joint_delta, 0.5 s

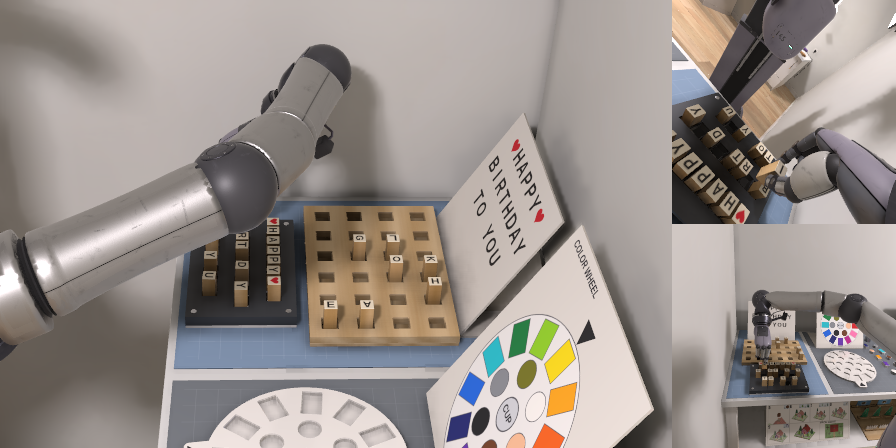R joints 107 20 68 62 -32 -94 -106, 495 -23 90, -1 1 -100, -80 60 1, 4, tips 12 27 105, 13 52 105, 5 37 56, -8 35 50. Torso joints 648. Base. Camera -194 -986 927, 53 60 -60, 77 -64 4

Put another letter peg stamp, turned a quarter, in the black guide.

R466505484507495537488496t501506498i501494498m500500500r500500500 B500500500
